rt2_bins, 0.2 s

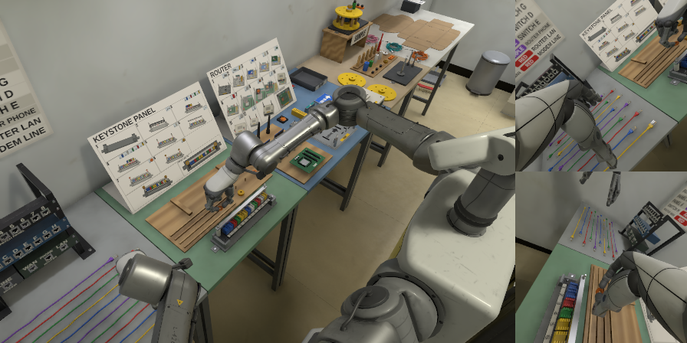R 638 62 110, 0 0 -100, 32 95 0, 2, tips 18 38 122, 19 65 123, 7 48 72, -11 45 64. L 562 397 191, -1 0 -100, -98 21 0, 104, tips 9 10 133, 25 -112 135, 6 -113 135, -11 -113 131. Base. Camera 122 562 995, 43 -57 -71, -77 -64 5

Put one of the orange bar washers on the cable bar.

0 126 130 127 127 127 112 254 128 128 128 128 128 128 128 128 128 128 128 128 128 128 128 128 128 128 0 128 128 128 128 128 128 128 128 128 128 128 128 128 128 128
